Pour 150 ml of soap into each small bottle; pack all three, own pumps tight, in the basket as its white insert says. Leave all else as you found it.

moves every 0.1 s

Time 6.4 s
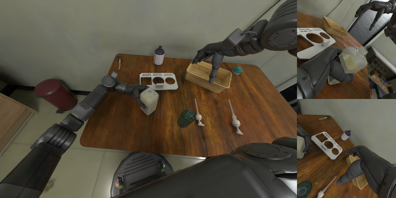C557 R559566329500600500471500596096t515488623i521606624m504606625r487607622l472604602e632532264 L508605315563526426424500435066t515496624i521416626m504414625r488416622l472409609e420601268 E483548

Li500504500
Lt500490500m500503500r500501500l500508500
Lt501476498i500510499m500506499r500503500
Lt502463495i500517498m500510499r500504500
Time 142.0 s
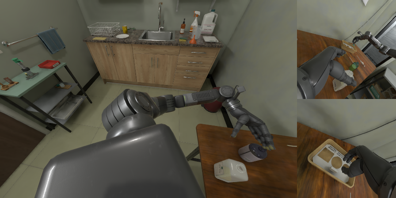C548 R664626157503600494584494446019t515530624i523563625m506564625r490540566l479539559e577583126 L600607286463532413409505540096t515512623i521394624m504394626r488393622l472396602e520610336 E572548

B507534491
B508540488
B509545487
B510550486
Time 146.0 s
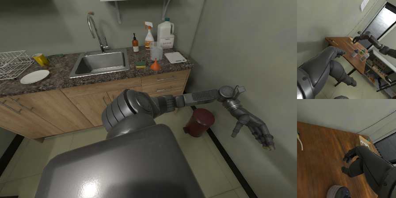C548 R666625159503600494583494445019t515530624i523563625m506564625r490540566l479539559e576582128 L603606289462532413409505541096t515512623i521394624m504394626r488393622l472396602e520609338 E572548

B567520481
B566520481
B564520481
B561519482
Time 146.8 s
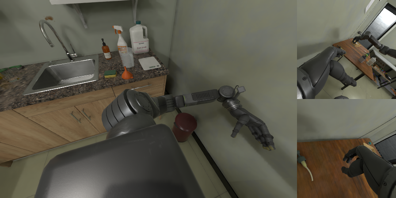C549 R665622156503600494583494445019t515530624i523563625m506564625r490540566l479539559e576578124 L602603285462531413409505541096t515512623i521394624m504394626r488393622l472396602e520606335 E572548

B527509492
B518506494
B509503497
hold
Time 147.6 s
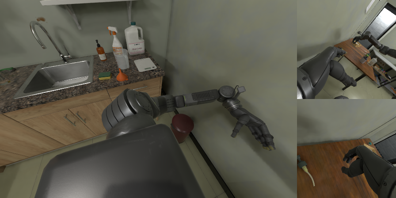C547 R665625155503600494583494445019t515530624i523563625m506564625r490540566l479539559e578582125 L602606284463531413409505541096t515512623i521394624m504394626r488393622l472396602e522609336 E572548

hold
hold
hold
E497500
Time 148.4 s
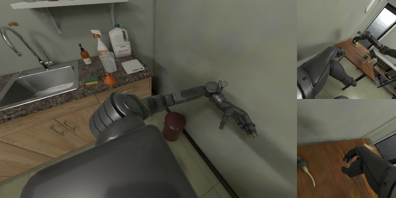C548 R671624176504600495589494456019t515530624i523563625m506564625r490540566l479539559e589581136 L593605297474531409404505529096t515512623i521394624m504394626r488393622l472396602e508608338 E563547

E379489
E355487
E339486
E327485
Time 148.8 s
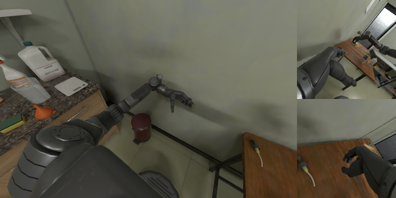C547 R673625273506600498599494509019t515530624i523563625m506564625r490540566l479539559e623582195 L543606334525531409403505475096t515512623i521394624m504394626r488393622l472396602e448609324 E529544

E322485
E324485
E332485
E346486
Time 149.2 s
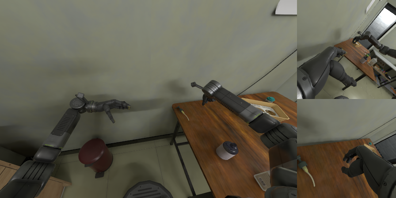C543 R602627376506600502568494573019t515530624i523563625m506564625r490540566l479539559e617584285 L464608335580531449445505417096t515512623i521394624m504394626r488393622l472396602e401611265 E487541

E366488
E391491
E421493
E452496
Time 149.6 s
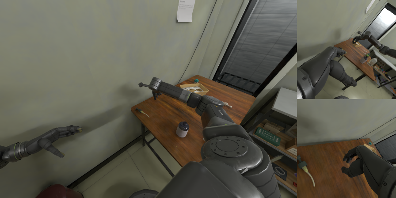C540 R514626407504600505524494597019t515530624i523563625m506564625r490540566l479539559e571583335 L413607305595531494492505400096t515512623i521394624m504394626r488393622l472396602e391610213 E461538

hold
hold
hold
hold
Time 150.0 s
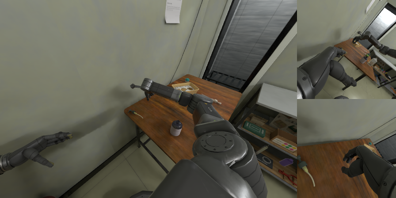C539 R501626407504600505516494598019t515530624i523563625m506564625r490540566l479539559e563582339 L408606297595531501500505400096t515512623i521394624m504394626r488393622l472396602e393609203 E458538

hold
hold
hold
Rt500496501i500506502m500497498
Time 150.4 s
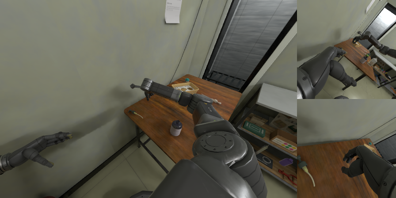C539 R500625407504600505516494598019t515530624i523563625m506564625r490540566l479539559e563582339 L408606297595531501500505400096t515512623i521394624m504394626r488393622l472396602e393609203 E458538

Rt500485503i499519504m499486487
Rt500470501i497532501m499479469
Rt500465498i493534497m500485461
Rt500472496i494523495m501495468
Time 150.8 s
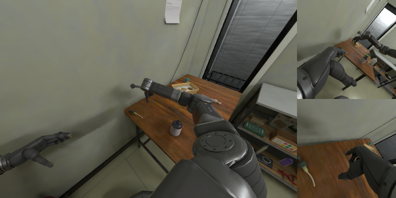C539 R500626407504600505516494598058t515498625i519599626m505543589r490540566l479539559e563582339 L408606297595531501500505400096t515512623i521394624m504394626r488393622l472396602e393609203 E458538

Ri495511497m501499483
Rm501498493
Rm500500495
Rm500501496
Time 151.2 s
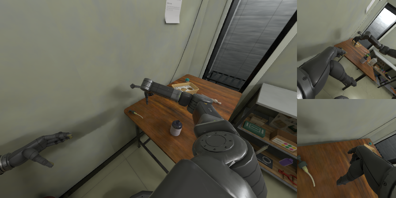C539 R500626407504600505516494598071t515488623i516605624m506543576r490540566l479539559e563582339 L408606297595531501500505400096t515512623i521394624m504394626r488393622l472396602e393609203 E458538

R498500499500501500500t500510502i499496501
R494502498500502500500t500516502i499491502
R488507497499505500500t500516501i500488501
R479512497499508500500t500512500i500487500
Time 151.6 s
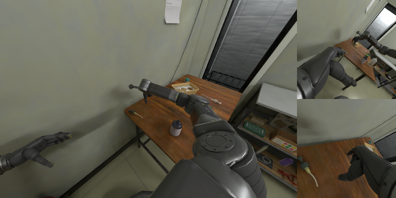C539 R497628406504600504521495598050t515504625i515594626m506544574r490540566l479539559e560584340 L408606297595531501500505400096t515512623i521394624m504394626r488393622l472396602e393609203 E458538

R471518497499511500500t500511500i500489500
R464522496499513500500t500507500i500489500
R461525495498515500500t500509500i500494501m500500499
R459526495498516500500t500501500i500500499m500500499
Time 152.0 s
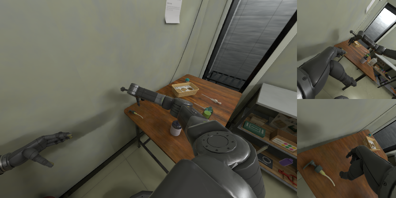C539 R483637405504600500539498592034t515514624i515583626m506544574r490540566l479539559e542590340 L408606297595531501500505400096t515512623i521394624m504394626r488393622l472396602e394609203 E458538

R461526496498516500500i500498500m500499500
R465522496499514500500t501510499i501487499m500500499r500500498l500500499
R472517497499511500500t500501500i500498500m500500501r500500501l500500501
R481512497499507500500t500498500r500500501l500500501
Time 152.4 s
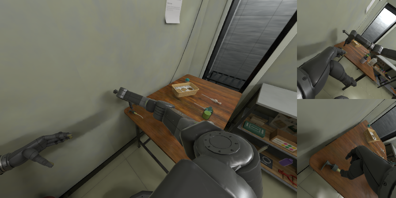C539 R470646404504600497555500583028t515517624i515577625m506543574r490540566l479539559e520592337 L408606297595531501500505400096t515512623i521394624m504394626r488393622l472396602e394609203 E458538

R489506499500505500500m500500501r500500501l500500501
R496502499
R498500499
hold
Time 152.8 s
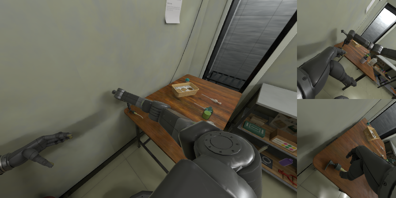C539 R468648404504600497558500582035t515513624i515581625m506543575r490540566l479539560e514591336 L408606297595531501500505400096t515512623i521394624m504394626r488393622l472396602e394609203 E458538

R500499499500500500500
hold
hold
R501502499
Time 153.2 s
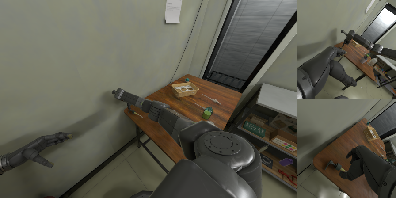C539 R468648404504600497558500582035t515513624i515581625m506543575r490540566l479539560e514591336 L408606297595531501500505400096t515512623i521394624m504394626r488393622l472396602e394609203 E458538

R502506499
R502512499
R502516499t500504500i500497500
R502521499
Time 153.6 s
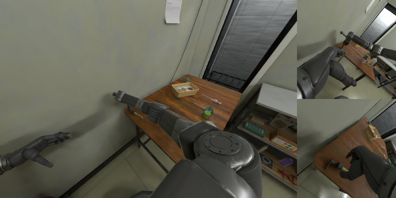C539 R468654404504600497558500582032t515514624i515580625m506543575r490540566l479539560e513592335 L408606297595531501500505400096t515512623i521394624m504394626r488393622l472396602e394609203 E458538

R502522499t501511499i501491499m500500498r500500498l500500498
R501520499t500501500i500499500m500500499r500500499l501500500
R501516499t500508499i500492499m500500499r500500499l500500499
R501511499t499497500i499501500m500500501r500500501l500500501
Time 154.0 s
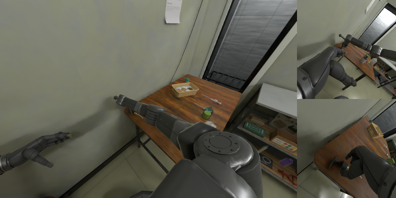C539 R468662404504600497558500582022t515521624i515573625m506543573r490540565l479539559e510594333 L408606297595531501500505400096t515512623i521394624m504394626r488393622l472396602e394609203 E458538

R501506499i500501500
R501502499
hold
hold
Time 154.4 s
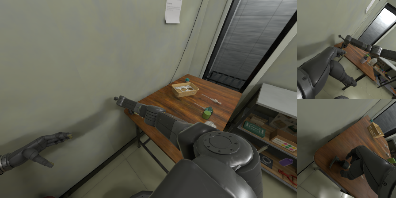C539 R468663404504600497558500582027t515517624i515576625m506543574r490540566l478539560e509595332 L408606297595531501500505400096t515512623i521394624m504394626r488393622l472396602e394609203 E458538

Rt501503500i500498500
Rt501505500i500496500
hold
Rt500504500i500497500
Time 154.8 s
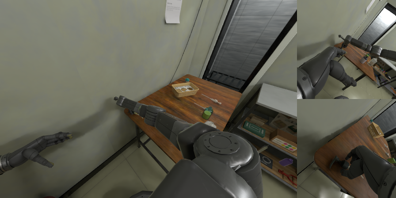C539 R468663404504600497558500582021t515522624i515573625m506543574r490540566l478539560e509595332 L408606297595531501500505400096t515512623i521394624m504394626r488393622l472396602e394609203 E458538

Rt500503500i500497500
Rt500503500
Rt500503500i500497500
Rt500503500i500497500
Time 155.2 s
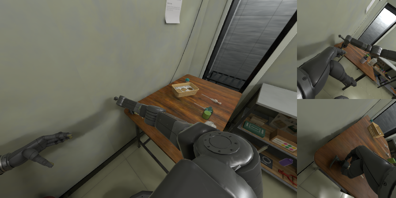C539 R468663404504600497558500582017t515525624i516570625m506543574r490540566l478539560e509595332 L408606297595531501500505400096t515512623i521394624m504394626r488393622l472396602e394609203 E458538

Rt500503500
Rt499503500i499497500
Rt499504500i499497500
Rt500501500i500499500
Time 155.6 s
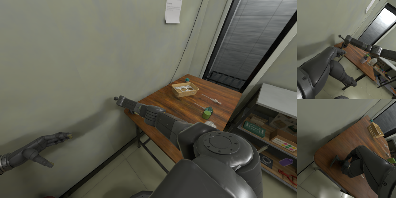C539 R468663404504600497558500582013t515528624i515568625m506543574r490540566l478539560e509595332 L408606297595531501500505400096t515512623i521394624m504394626r488393622l472396602e394609203 E458538

Rt501506499i501494499m500500499r500500499l501500499
Rt502514496i503486496m500500497r500500497l501500497
Rt502520493i503480493
Rm500500497r500500497l501500497
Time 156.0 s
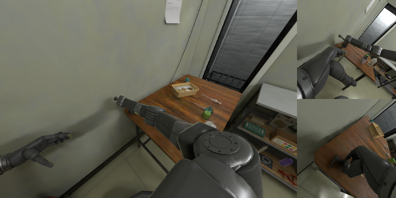C539 R468663404504600497558500582010t515529624i516566625m506543571r490540563l479539557e509595332 L408606297595531501500505400096t515512623i521394624m504394626r488393622l472396602e394609203 E458538

Rt502520494i502480494m500500497r500500497l501500497
Rm500500497r500500497
Rm500500497r500500497l500500498
Rm500500497r500500497l500500498
